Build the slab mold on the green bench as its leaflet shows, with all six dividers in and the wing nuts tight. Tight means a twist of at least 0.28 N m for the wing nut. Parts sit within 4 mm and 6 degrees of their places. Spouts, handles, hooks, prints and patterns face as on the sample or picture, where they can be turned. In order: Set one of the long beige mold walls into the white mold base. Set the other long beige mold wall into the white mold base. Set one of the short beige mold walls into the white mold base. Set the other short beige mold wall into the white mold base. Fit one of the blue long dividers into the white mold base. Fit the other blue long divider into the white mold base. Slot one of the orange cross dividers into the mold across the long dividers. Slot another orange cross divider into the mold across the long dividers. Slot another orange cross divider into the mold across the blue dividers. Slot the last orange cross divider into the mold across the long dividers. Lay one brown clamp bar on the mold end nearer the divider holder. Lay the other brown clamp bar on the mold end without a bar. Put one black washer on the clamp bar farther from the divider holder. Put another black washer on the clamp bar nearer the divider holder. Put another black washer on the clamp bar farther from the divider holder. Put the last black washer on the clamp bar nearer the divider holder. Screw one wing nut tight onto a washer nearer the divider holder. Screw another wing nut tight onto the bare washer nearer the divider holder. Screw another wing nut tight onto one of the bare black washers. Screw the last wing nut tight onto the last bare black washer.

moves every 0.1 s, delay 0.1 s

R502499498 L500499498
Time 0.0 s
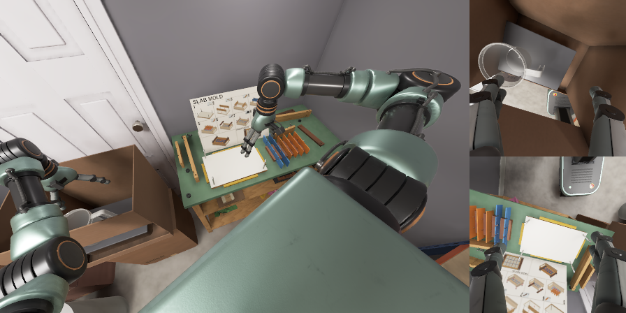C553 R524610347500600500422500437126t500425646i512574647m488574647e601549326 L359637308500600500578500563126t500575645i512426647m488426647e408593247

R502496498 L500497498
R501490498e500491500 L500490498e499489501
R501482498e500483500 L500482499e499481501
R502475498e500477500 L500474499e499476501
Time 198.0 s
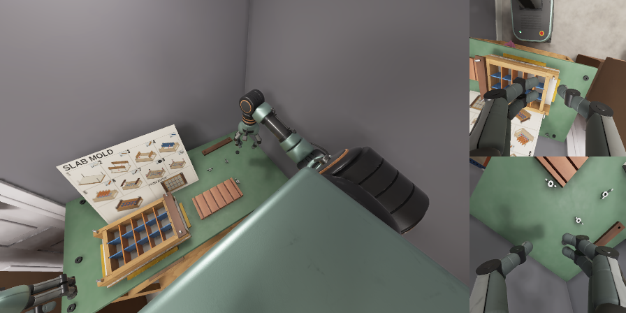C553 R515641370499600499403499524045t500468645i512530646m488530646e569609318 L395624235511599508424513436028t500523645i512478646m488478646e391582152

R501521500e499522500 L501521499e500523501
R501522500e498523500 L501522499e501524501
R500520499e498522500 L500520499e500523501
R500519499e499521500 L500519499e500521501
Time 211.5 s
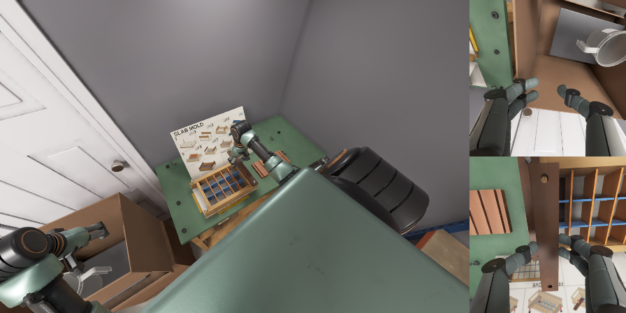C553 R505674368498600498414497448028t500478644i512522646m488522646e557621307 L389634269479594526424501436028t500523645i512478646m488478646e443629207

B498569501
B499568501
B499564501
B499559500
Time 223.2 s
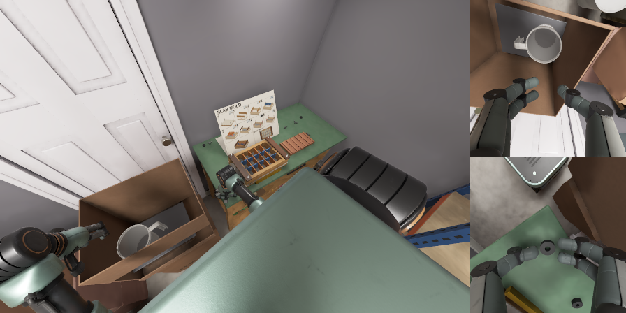C553 R490707333498600500400498500025t500479629i512521630m488521630e540630273 L389635269478594526423500436028t500523645i512478646m488478646e440629204

hold
Rt500499500
hold
Rt500503500i500497500m500497500
Rt500504500i500495500m500495500
hold
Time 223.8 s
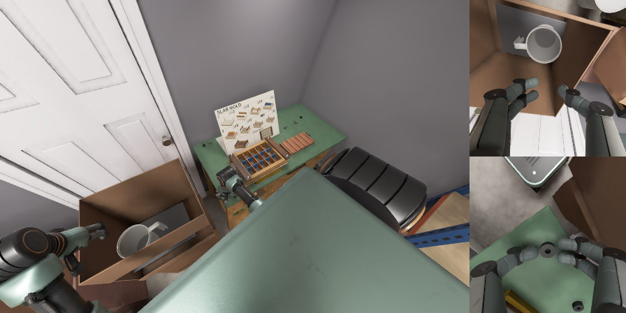C553 R490708333498600500400498500025t500479629i512520630m488520630e540630273 L389635269478594526423500436028t500523645i512478646m488478646e441629205

Rt500503500i500495500m500495500
Rt500503500i500495500m500495500
Ri500495500m500495500
R500500500t500498500i500499500m500499500
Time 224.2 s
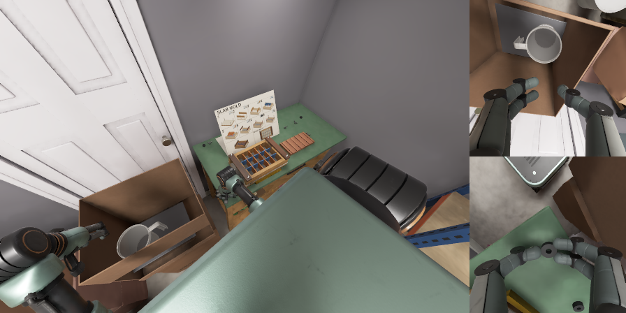C553 R490708333498600500400498500015t500483629i512515631m488515631e540630273 L389635269478594526423500436028t500523645i512478646m488478646e440629205

Rt500500499i500499499m500499499
Rt500503498i500498498m500498498
Rt500505498i500497498
R501500499
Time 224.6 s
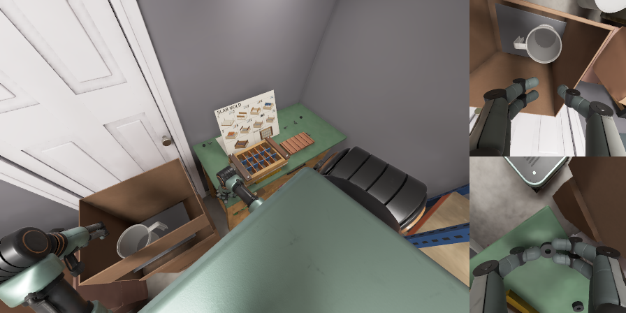C553 R490708333498600500400498500014t500483628i512513630m488513630e540630273 L389635269478594526423500436028t500523645i512478646m488478646e440629205

Rt500505499i500496499m500496499
R501501499
hold
hold
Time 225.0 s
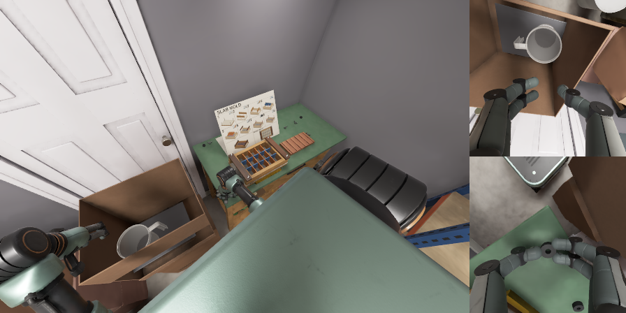C553 R490708333497600500400497500013t500484629i512513630m488514630e540630273 L389635269478594526423500436028t500523645i512478646m488478646e440629205

hold
R501499499
R501497499
R500495499
R501492500
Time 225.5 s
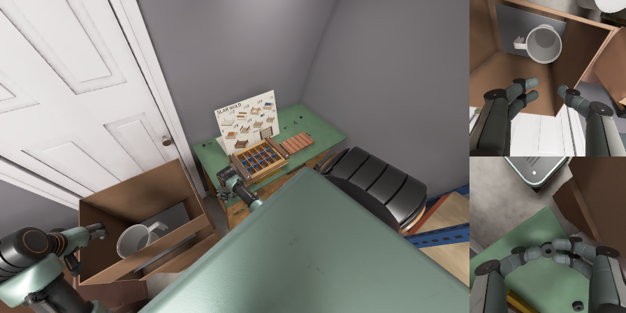C553 R490708333498600500400498500013t500484629i512514631m488514631e540630273 L389635269478594526423500436028t500523645i512478646m488478646e440629205

R505488502
R510483506
R519476512
R527470517
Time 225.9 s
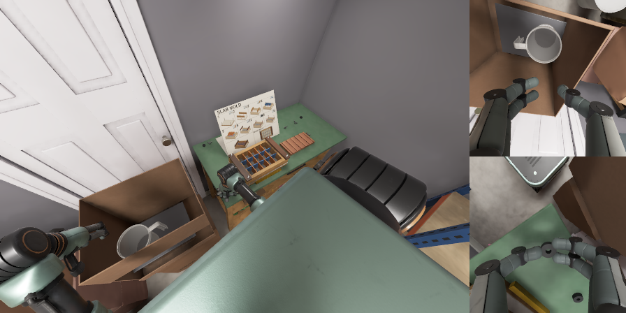C553 R492703334498600500400498500013t500484629i512514631m488514631e543630273 L389635269478594526423500436028t500523645i512478646m488478646e441629205

R531467519
R531467520
R531467520
R531466520
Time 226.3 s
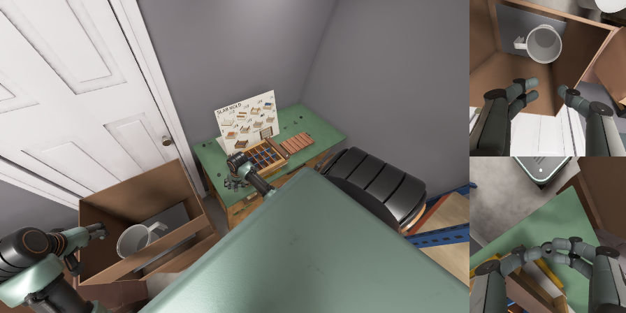C553 R503691341497600500400497500013t500484629i512514631m488514631e555628280 L389635269478594526423500436028t500523645i512478646m488478646e440629204

R529467519
R526473517
R519485512
R512497507
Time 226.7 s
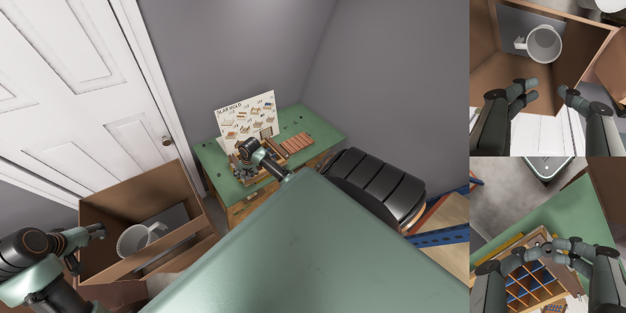C553 R515678349498600500400498500013t500484629i512514631m488514631e571622291 L389635269478594526423500436028t500523645i512478646m488478646e440629204

R506502502
R502501500
hold
hold
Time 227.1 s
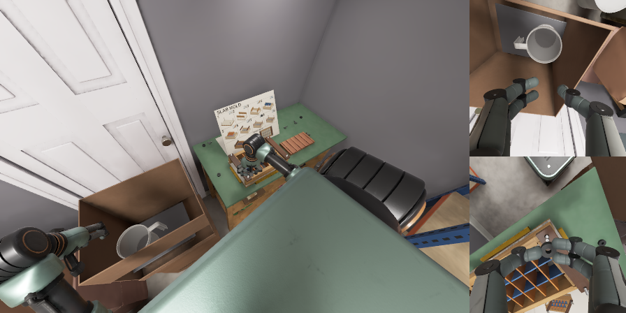C553 R518678352498600500400498500013t500484629i512514631m488514631e574620294 L389635269478594526423500436028t500523645i512478646m488478646e440629204

R501505498500500502500
R502510498499500503500
R502512498499500503500
R500510499
